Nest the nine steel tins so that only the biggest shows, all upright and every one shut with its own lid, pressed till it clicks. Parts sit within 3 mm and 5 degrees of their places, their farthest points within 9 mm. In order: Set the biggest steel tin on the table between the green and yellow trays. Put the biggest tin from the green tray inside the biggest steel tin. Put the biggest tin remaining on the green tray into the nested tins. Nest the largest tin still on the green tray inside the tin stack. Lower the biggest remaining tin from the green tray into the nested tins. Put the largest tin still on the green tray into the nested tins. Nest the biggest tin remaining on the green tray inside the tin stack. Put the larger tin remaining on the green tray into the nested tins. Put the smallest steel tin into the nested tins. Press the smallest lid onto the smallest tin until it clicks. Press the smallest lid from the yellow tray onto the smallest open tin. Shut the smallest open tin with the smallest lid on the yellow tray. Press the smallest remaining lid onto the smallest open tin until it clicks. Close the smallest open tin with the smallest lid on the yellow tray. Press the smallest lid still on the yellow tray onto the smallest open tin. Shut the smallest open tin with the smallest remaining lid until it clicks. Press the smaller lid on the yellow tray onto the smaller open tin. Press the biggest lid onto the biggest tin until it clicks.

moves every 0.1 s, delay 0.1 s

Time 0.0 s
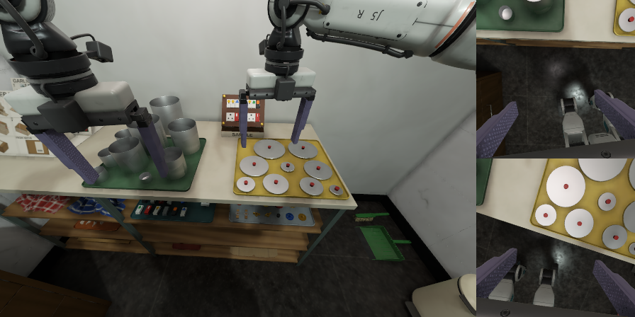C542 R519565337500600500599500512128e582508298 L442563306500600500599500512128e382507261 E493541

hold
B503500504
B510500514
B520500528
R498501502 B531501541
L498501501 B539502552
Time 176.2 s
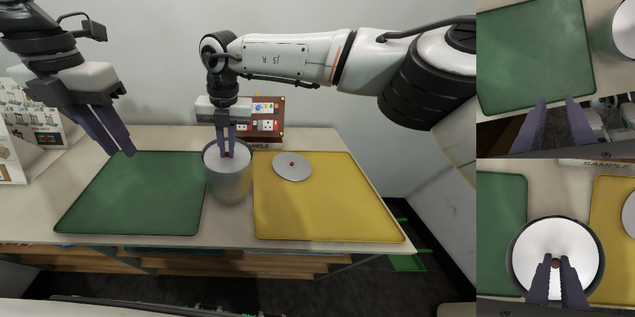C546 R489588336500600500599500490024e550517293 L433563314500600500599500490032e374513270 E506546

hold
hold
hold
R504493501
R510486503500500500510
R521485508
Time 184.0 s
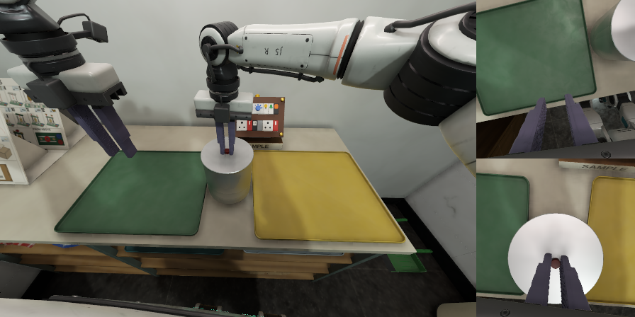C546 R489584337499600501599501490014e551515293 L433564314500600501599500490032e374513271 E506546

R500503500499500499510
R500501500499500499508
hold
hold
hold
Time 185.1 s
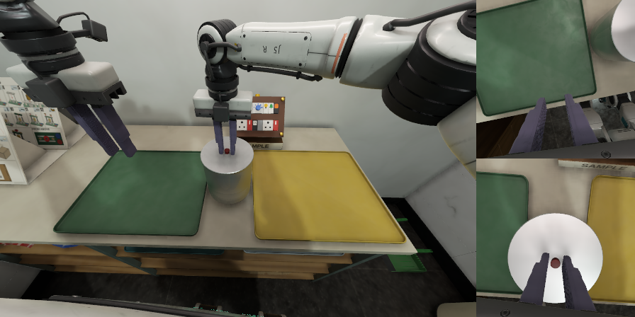C546 R489583336500600500599500490022e550514292 L433563314500600500599500490032e374513270 E506546

R500468495500500500540 L500500500500500500540
R501470486500500500540 L500500500500500500540
R501473476500500500540 L500500500500500500540
R502475470500500500540 L500500500500500500540
R501477469500500500540e514479490 L500500500500500500529
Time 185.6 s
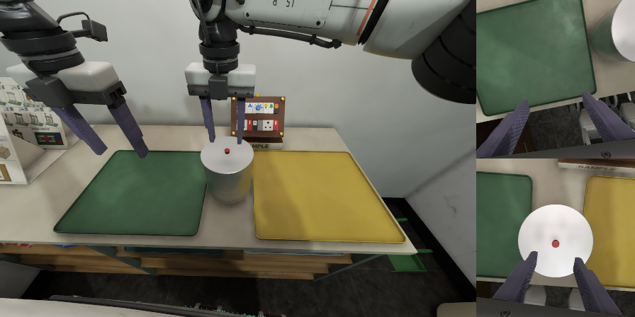C546 R490566328500600500599500490077e554504288 L433563314500600500599500490110e374513270 E506546

R501482475499500500540
R501488483499500500500
R500495492 L500501500
hold
hold
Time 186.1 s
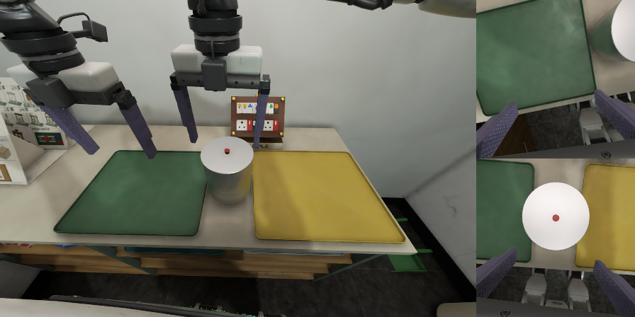C546 R490559318500600500599500490128e557499285 L433564314500600500599500490128e374513270 E506546

hold
hold
hold
hold
hold
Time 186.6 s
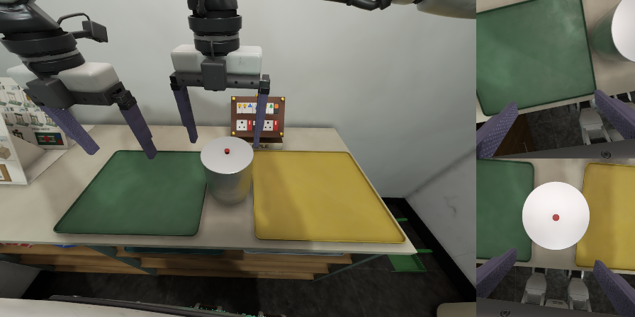C546 R490559318500600500599500490128e557499285 L433564314500600500599500490128e374513270 E506546

hold
hold
hold
hold
hold
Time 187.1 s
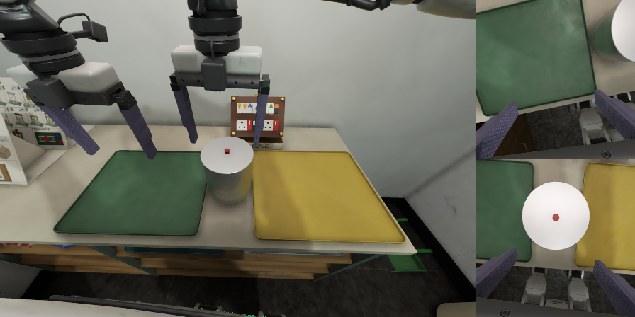C546 R490559319500600500599500490128e557499286 L433564314500600500599500490128e374513270 E506546

done
